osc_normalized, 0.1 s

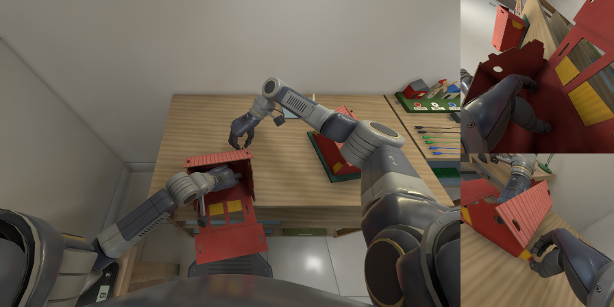R 500 -44 922, -15 -3 -99, -27 96 1, 14, tips 15 32 124, 23 61 125, 6 61 125, -9 40 66, -22 39 60. L 373 27 868, 41 7 -91, -26 96 -4, 84, tips 14 3 124, 23 -95 126, 7 -96 126, -10 -40 66, -22 -39 59. Base. Head 0 58. Camera 97 2 1509, 53 0 -85, 0 -100 0

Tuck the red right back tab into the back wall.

[-0.006, -0.002, -0.037, 0.000, 0.000, 0.000, 0.72, 0.000, 0.000, 0.000, 0.000, 0.000, 0.000, 0.000, 0.000, 0.000, 0.000, 0.000, 0.000, 0.000, 0.000, 0.000, 0.000, 0.000, 0.000, 0.000, 0.000, 0.000, -0.75, 0.000, 0.000, 0.000, 0.000, 0.000, 0.000, 0.000, 0.000, 0.000, 0.000, 0.000, 0.000, 0.000, 0.000, 0.000, 0.000, 0.000, 0.000, 0.000, 0.000]
